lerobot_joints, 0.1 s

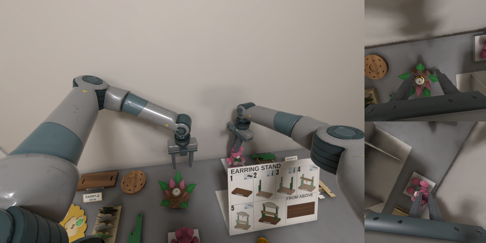R joints 87 3 -109 48 -80 74 84, 755 -21 146, 0 0 -100, 63 78 0, 19. L joints 96 40 -117 114 -96 67 -75, 536 208 151, 0 0 -100, 52 -86 0, 69. Torso joints 830. Base. Camera 134 36 750, 74 32 -60, 39 -92 0
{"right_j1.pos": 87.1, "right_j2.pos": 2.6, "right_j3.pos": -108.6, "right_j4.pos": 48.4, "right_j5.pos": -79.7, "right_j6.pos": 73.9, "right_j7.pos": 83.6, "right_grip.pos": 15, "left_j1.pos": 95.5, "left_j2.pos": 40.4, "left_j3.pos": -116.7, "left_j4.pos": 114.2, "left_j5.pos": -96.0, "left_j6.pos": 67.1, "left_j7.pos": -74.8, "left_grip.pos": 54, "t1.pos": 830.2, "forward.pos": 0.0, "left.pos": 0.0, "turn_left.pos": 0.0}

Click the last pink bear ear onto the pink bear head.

{"right_j1.pos": 87.5, "right_j2.pos": 2.9, "right_j3.pos": -108.6, "right_j4.pos": 49.1, "right_j5.pos": -79.7, "right_j6.pos": 74.3, "right_j7.pos": 84.0, "right_grip.pos": 0, "left_j1.pos": 95.7, "left_j2.pos": 40.5, "left_j3.pos": -116.6, "left_j4.pos": 114.5, "left_j5.pos": -96.1, "left_j6.pos": 67.2, "left_j7.pos": -74.6, "left_grip.pos": 54, "t1.pos": 829.9, "forward.pos": 0.1, "left.pos": -0.1, "turn_left.pos": 0.0}
